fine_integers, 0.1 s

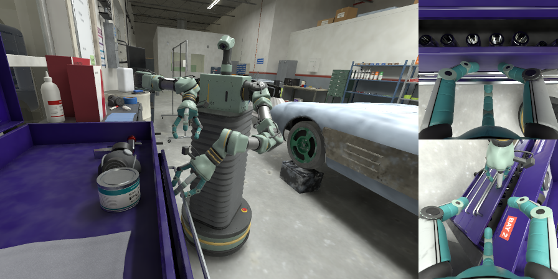R 542 69 176, 62 35 -70, 73 -58 36, 80, tips 0 -48 146, 41 24 147, -42 24 147. L 719 162 39, 50 -52 -70, -37 -85 36, 38, tips 0 28 147, 24 -13 147, -22 -12 147. Camera 1188 506 427, -84 -43 -33, -47 88 5
54226,6864,17646,25147,14363,12052,7964,0,-4783,14641,4124,2353,14681,-4161,2422,14680,71930,16204,3870,24955,-3361,8391,3826,0,2846,14688,2448,-1335,14702,-2172,-1247,14696

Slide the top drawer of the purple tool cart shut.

54198,6869,17635,25152,14368,12053,8009,0,-4840,14710,4158,2362,14683,-4180,2446,14664,73857,13965,3882,24959,-3359,8437,4504,0,3481,14767,2658,-1397,14687,-2372,-1347,14696
